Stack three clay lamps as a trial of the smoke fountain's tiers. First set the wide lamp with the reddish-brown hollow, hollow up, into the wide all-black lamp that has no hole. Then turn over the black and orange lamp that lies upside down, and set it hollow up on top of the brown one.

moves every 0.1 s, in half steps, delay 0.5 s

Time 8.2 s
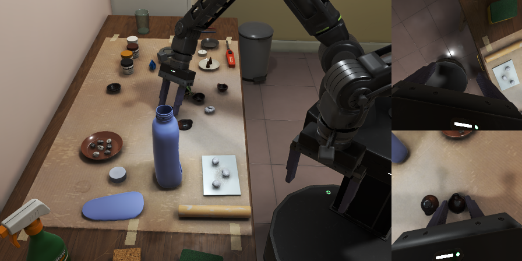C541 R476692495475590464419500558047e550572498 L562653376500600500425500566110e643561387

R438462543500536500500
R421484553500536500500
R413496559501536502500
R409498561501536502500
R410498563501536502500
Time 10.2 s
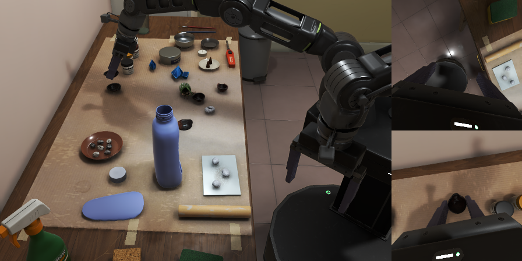C541 R424677531456590497494500600047e530601498 L562653376500600500425500566110e643561387

hold
R503514501
R503530501
R503540501
R502542499
R502538499
R502526499500500500518
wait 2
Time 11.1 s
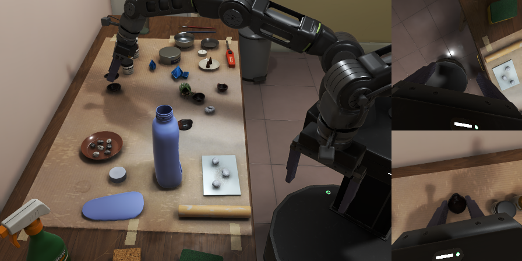C541 R424681531456590498494500600047e529603498 L562653376500600500425500566110e643561387

hold
hold
hold
hold
hold
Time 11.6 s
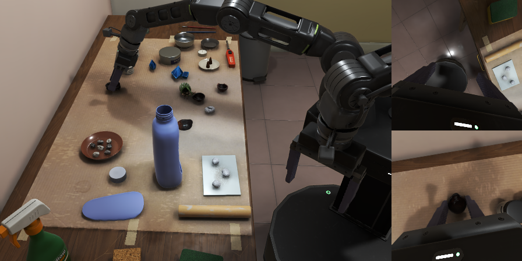C541 R424690531456590497494500600047e528607498 L562653376500600500425500566110e643561387

hold
R503478501 L494500512501504506500
R504458500502496499500 L484500523500508513495
R513436494504488494500 L473500537499514521500
R524430484506480488500 L466500550499518525492
R548448466505478487500 L462500554498520528500
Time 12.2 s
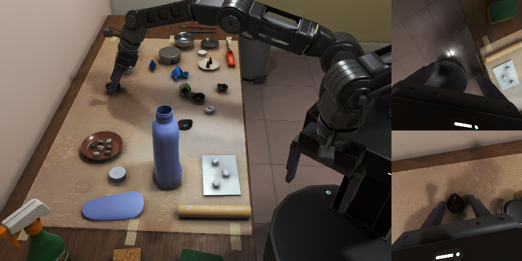C541 R424690531457590497494500600065e528607498 L562653376500600500425500566110e643561387

R572476448505478487500 L460500555499522529496
R583490438507478486500 L459498557499522531500
R587498436507478486503 L459498557499520531497
R586502439507478486500e538436468 L459498557499522529500
R587502441505478487500e538446473 L460498559499522529496
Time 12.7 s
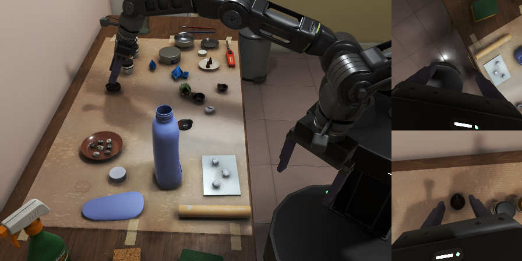C541 R426678530461592496486498599065e529602498 L556653384486599500432490573102e646559388

R586500439505478487500e540450481 L460498559499520531500
R586500439507478486500 L460498559499520531497
R584500440507480486500 L461496558498522532500
R586502439506478484500 L461498558497522530497
R586506439506478484500 L461498558499522529500
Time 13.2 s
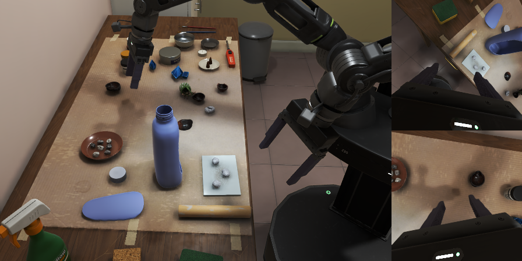C541 R447675514473596495465495593067e540580489 L545654399460592505454475585095e649557390

R582512441507478486500 L461496558499522531496
R576524446507478486500 L463496558499520529500
R568534452505480487500 L466496554500518527500
R552532464504486489500 L473498542500514522500
R533524477504490494500 L484498527501510515500
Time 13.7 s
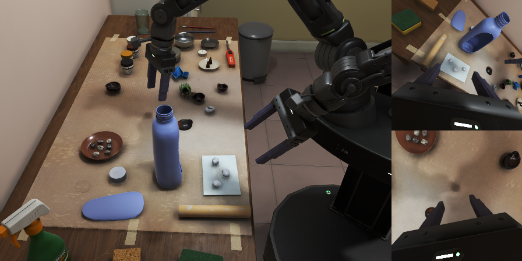C541 R470676497486599496446496584068e552567485 L533653416438577514481468593085e647557392

R517512490501494497500 L495496513
R507502497 L502498504501502502500
hold
L502498499
hold
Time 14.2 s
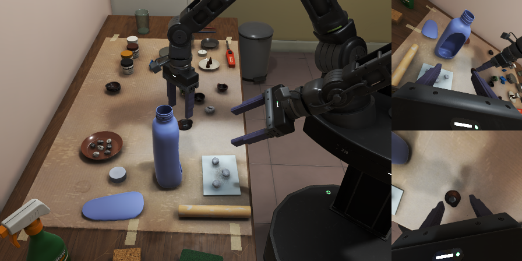C541 R488683483498600499431499572068e557563484 L523653431424559526506466594081e639560396

hold
hold
L504496500
hold
hold
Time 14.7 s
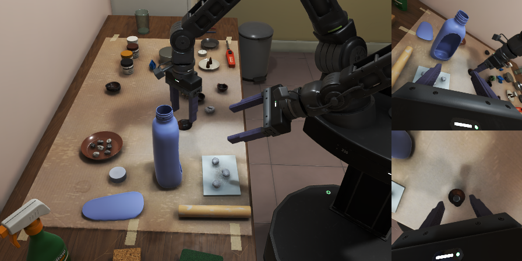C541 R490685482500600500429500570068e557563483 L522653432423557528509466594081e638561395

hold
R503512501
R502526499
R502532499
R502534499
R503530501
R503522501
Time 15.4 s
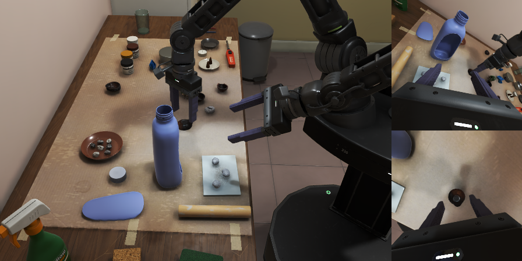C541 R490685482500600500429500570068e557563483 L522653432423557528509466594081e638561395

R502510499
hold
R502500499500500500500
R502500499500500500479
hold
